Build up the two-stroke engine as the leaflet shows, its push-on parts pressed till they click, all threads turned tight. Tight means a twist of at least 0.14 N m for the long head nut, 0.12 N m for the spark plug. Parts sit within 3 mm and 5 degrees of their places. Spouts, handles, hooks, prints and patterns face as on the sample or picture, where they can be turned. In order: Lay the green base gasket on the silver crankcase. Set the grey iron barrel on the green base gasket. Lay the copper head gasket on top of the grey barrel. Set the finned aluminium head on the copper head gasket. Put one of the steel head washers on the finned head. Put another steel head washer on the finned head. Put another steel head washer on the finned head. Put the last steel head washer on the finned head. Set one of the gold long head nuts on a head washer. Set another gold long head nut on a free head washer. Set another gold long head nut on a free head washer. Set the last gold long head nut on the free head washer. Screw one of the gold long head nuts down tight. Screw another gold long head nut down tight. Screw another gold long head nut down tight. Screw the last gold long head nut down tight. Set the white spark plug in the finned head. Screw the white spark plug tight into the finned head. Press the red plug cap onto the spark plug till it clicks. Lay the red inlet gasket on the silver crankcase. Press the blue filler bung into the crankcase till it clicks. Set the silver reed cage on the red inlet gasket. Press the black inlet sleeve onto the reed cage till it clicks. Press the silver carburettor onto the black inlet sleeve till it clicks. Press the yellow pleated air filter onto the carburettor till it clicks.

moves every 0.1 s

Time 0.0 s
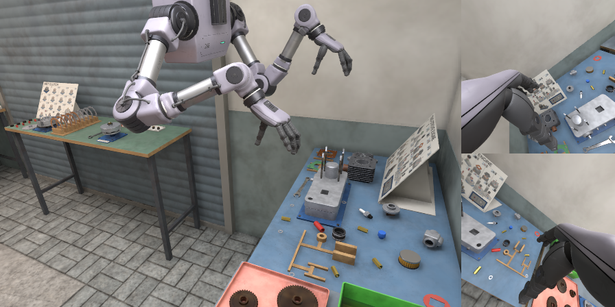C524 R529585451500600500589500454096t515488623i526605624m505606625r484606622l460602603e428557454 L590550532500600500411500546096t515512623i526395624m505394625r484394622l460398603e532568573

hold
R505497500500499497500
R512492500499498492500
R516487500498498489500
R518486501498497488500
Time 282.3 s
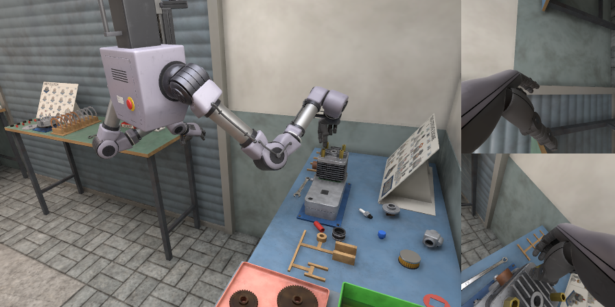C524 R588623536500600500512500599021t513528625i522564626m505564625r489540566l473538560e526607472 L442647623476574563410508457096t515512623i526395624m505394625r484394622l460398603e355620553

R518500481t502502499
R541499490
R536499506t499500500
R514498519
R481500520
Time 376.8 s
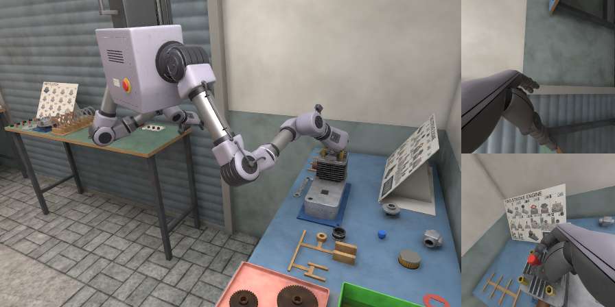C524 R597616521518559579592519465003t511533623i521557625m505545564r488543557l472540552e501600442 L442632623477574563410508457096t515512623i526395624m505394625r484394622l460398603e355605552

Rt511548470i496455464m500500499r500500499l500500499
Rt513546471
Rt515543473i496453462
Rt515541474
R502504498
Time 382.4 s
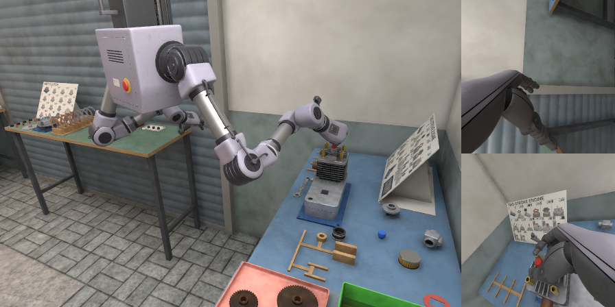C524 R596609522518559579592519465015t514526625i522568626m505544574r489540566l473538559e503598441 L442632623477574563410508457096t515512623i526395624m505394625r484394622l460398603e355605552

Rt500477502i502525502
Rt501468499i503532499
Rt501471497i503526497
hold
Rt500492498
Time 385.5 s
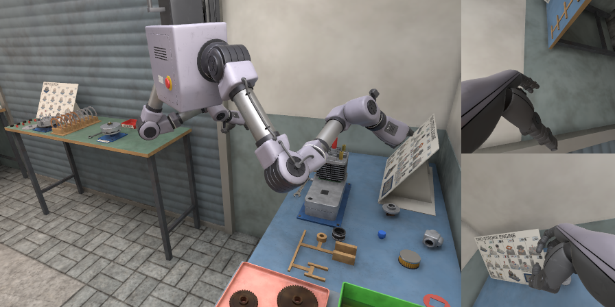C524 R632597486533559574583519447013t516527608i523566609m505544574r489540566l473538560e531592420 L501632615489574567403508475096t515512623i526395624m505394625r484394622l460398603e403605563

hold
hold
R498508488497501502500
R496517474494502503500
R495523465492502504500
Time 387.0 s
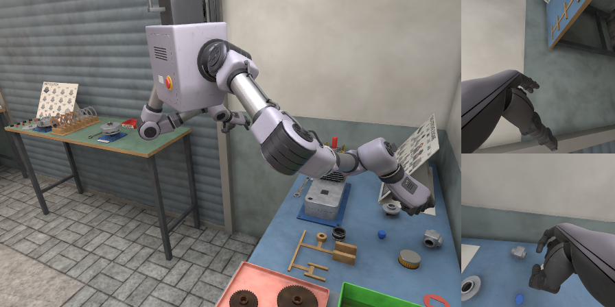C524 R625635431522591535571510430013t516527608i523566609m505544574r489540566l473538560e527564395 L501632615489574567403508475096t515512623i526395624m505394625r484394622l460398603e403605564

R494530457489503506500
R494530457489504506500
R494529458489504505500
R494530458489503505500
R494529459490503506500
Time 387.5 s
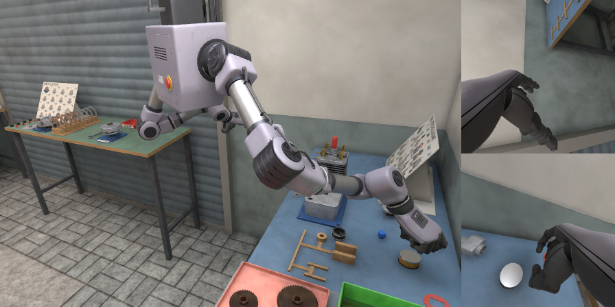C524 R621651406513598515566503425013t516527608i523566609m505544574r489540566l473538560e522575400 L501632615489574567403508475096t515512623i526395624m505394625r484394622l460398603e403605563

R495528460490503506500
R496526463490503505500
R496524467491503504500
R496521472493503503500
R498518479494502502500
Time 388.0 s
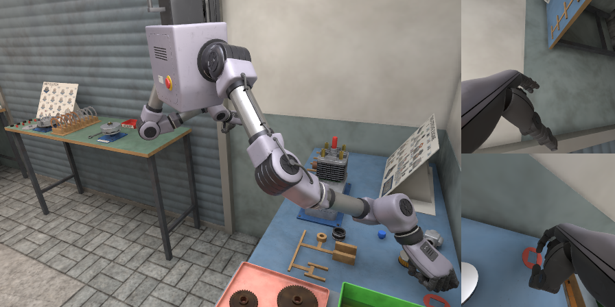C524 R619665388504600500561497421013t516527608i523566609m505544574r489540566l473538560e524586409 L501632615489574567403508475096t515512623i526395624m505394625r484394622l460398603e403605563

R499517487496501501500
R499511495
R500503499
hold
hold
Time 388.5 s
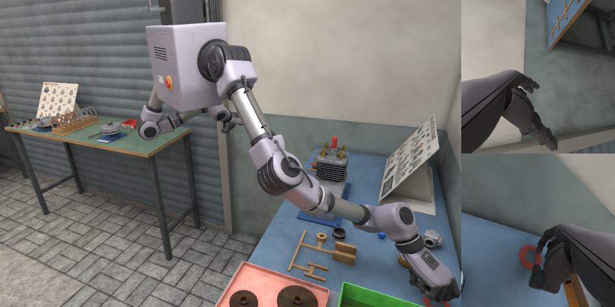C524 R619668385504600497561496421013t516527608i523566609m505544574r489540566l473538560e525590414 L501632615489574567403508475096t515512623i526395624m505394625r484394622l460398603e403605563

R500500500
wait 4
R499500500
hold
hold
hold
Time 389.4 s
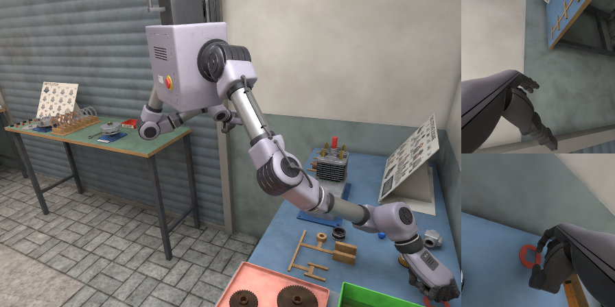C524 R618668385504600497561495421013t516527608i523566609m505544574r489540566l473538560e525590414 L501632615489574567403508475096t515512623i526395624m505394625r484394622l460398603e403605563

R500508501
R499516502500500501500
R499518503
R500513501
R500507500
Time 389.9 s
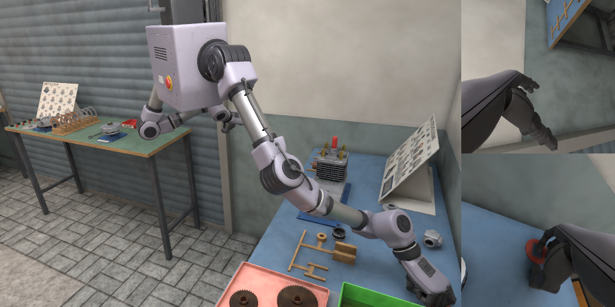C524 R618675386503600497561496421013t516527608i523566609m505544574r489540566l473538560e527593419 L501632615489574567403508475096t515512623i526395624m505394625r484394622l460398603e403605563

hold
R500501500
hold
Rt500502500i500499500
Rt500505500i500495500
hold
Rt500503501i500495500
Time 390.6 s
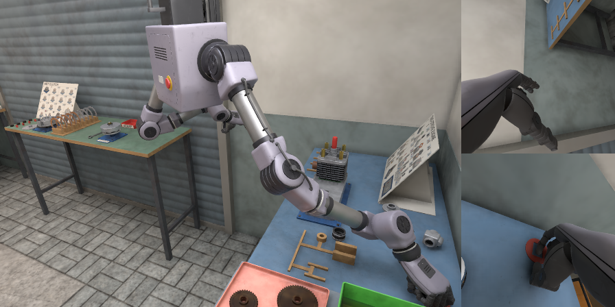C524 R618675386503600497561496421007t516531608i522562609m505544574r489540566l473538560e528594420 L501632615489574567403508475096t515512623i526395624m505394625r484394622l460398603e403605563

Rt500502501i500495500
Ri500495500
Rt500502500i500495500
Rt500503500i500495500
Rt500501500i500500501
Rt501503498i500496497m500500499r500500499l500500499
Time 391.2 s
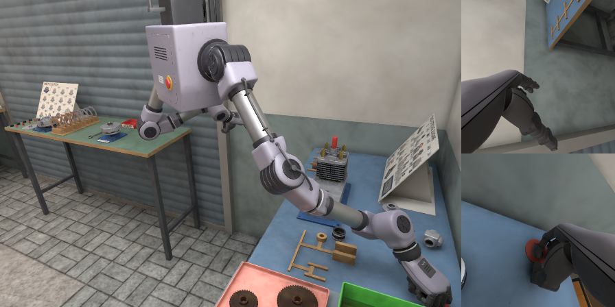C524 R618675386503600497561496421002t516533608i522556610m505544574r489540566l473538560e528594420 L501632615489574567403508475096t515512623i526395624m505394625r484394622l460398603e403605563

Rt501508496i499492494m500500497r500500497l500500497
Rt501512494i499489492
Rt501512495m500500497r500500497
Rt502513495i499488493m500500497r500500497l500500498
Rm500500497l500500498
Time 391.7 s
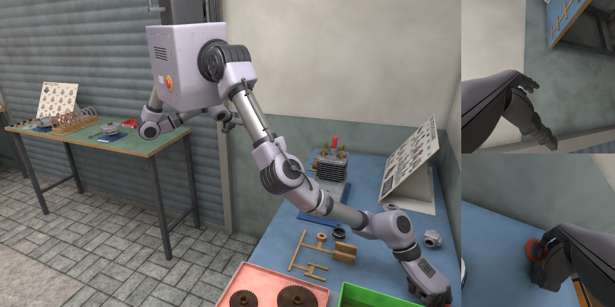C524 R618675386503600497561496421002t515533608i522556610m505544570r489540562l473538556e528594420 L501632615489574567403508475096t515512623i526395624m505394625r484394622l460398603e403605563

Rm500500497r500500497l500500498
R499502500i499487492m500500497r500500497l500500498
hold
Rm500500497r500501497l500501498
hold
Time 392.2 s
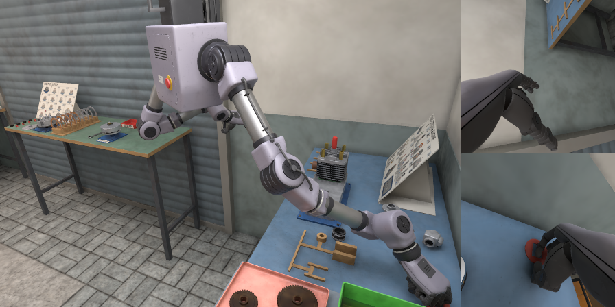C524 R618675386503600497561496421002t515533608i522556610m505544565r488541558l473538553e528594420 L501632615489574567403508475096t515512623i526395624m505394625r484394622l460398603e403605563

hold
R499493500m500501498r500501499l500501498
R498486502500499500500
R496482509500495500500
R494481519500490500500
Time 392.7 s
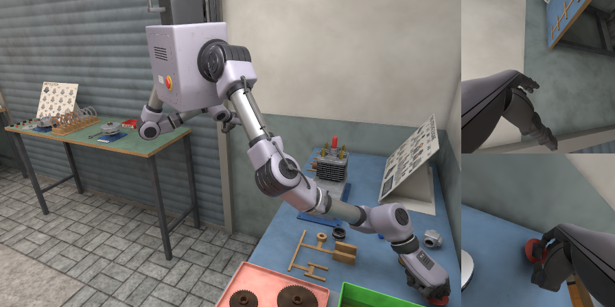C524 R617669389504600497565496424003t514533609i522555610m505545563r488542556l472539551e524591414 L501632615489574567403508475096t515512623i526395624m505394625r484394622l460398603e403605564

R490483528500486500500
R488485532500484500500
R487486535500482500500
R486486538501481500500
R486488538501481501500
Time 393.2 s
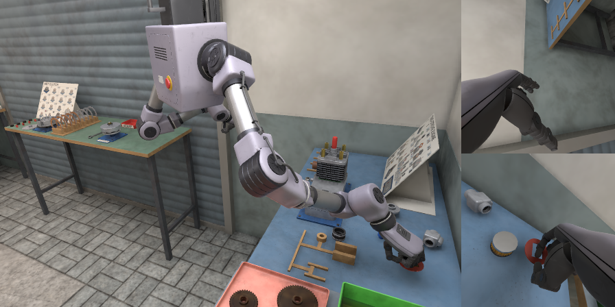C524 R610661407504600498586495448003t514533609i522555610m505545563r488542556l472539551e514582402 L501632615489574567403508475096t515512623i526395624m505394625r484394622l460398603e403605564

R486490538501481501500
R487491539501481500500
R487491537500481500500
R486491538500481500500
R486491538501481500500
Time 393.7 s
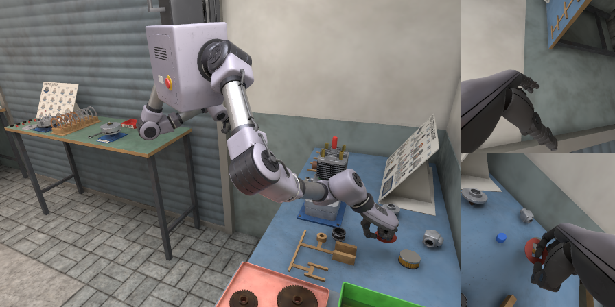C524 R602656428505600499598495481003t514533609i522555610m505545563r488542556l472539551e509578398 L501632615489574567403508475096t515512623i526395624m505394625r484394622l460398603e403605563

R487491537501481500500t504514493r500501499l500501500
R487490538501481501500
R486491538501481501500
R486491538500481500500
R486491538500481500500
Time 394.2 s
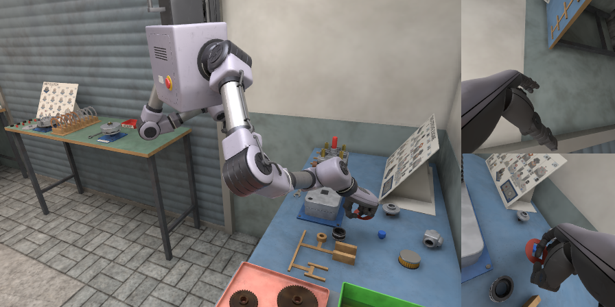C524 R594651448504600501598496517003t515533609i522555610m505545563r488543555l472540551e505579398 L501632615489574567403508475096t515512623i526395624m505394625r484394622l460398603e403605563

R487491538501481500500
R487492538501481500500
R487493538500481501500
R486496538500481501500
R487498537500481500500
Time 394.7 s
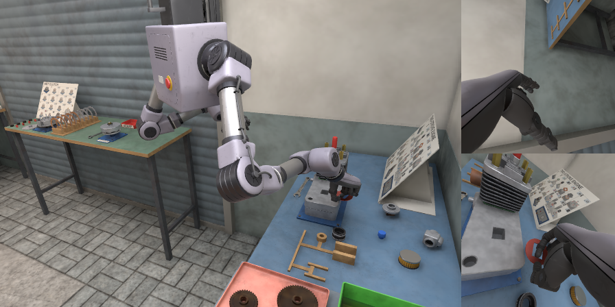C524 R587648469503600502586496550003t515533609i522555610m505545563r488543555l472540551e500588406 L501632615489574567403508475096t515512623i526395624m505394625r484394622l460398603e403605563

R487501535500482500500
R488503534501483500500
R490505530500485501500
R491506525500487501500
R493508519500490500500
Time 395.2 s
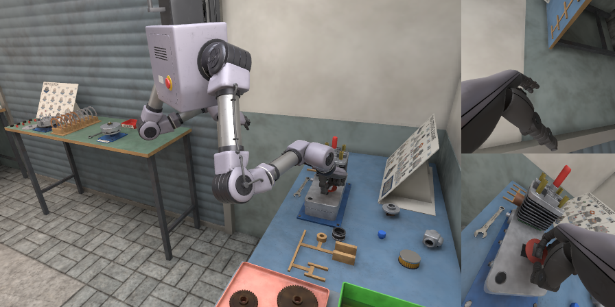C524 R581650485502600503569496572003t515533609i522555610m505545563r488543555l472540551e496601421 L501632615489574567403508475096t515512623i526395624m505394625r484394622l460398603e403605563

R495511512500493500500
R498508506
hold
hold
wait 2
R500501500
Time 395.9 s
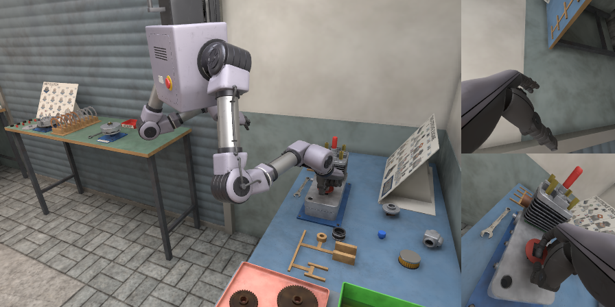C524 R580653488502600503566496575003t515533609i522555610m505545563r488543555l472540551e494604426 L501632615489574567403508475096t515512623i526395624m505394625r484394622l460398603e403605563

R500503500499499501500
R499504501498499501500
R500505501498500501500
R500505501498500501500
R500505500
